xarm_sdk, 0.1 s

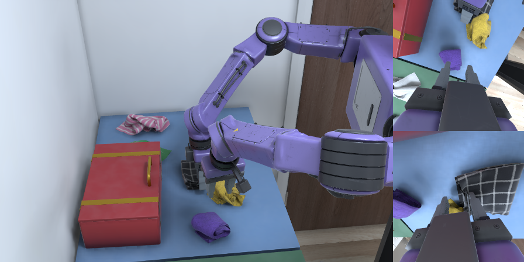R 542 -16 36, -3 10 -99, 22 -97 -10, 50. L 482 143 149, 9 -24 -97, -92 -39 1, 39. Base. Camera 435 950 890, 10 -82 -57, -99 -11 -2
right.set_servo_cartesian([541.8, -16.3, 35.6, -174.2, 0.4, 13.0])
right.set_gripper_position(455)
left.set_servo_cartesian([481.7, 142.5, 148.7, 179.6, -14.8, -66.9])
left.set_gripper_position(348)
base.move(0.0, 0.0, 0.0)

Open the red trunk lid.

right.set_servo_cartesian([541.6, -13.7, 66.3, -172.2, 0.2, 13.0])
left.set_servo_cartesian([481.5, 142.8, 148.7, 179.7, -14.8, -66.9])
